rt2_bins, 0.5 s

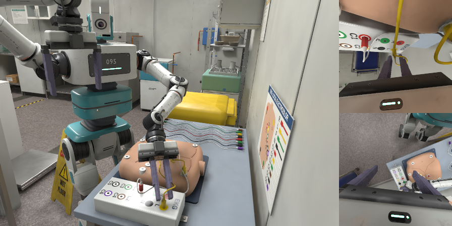R 370 -240 373, 0 0 -100, 0 100 0, 128. L 665 -129 91, 70 -39 -60, 49 87 0, 25. Base. Camera 1048 -482 538, -68 65 -34, 68 73 3

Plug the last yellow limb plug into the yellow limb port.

0 128 128 128 128 128 128 0 86 156 180 150 164 154 205 128 128 128
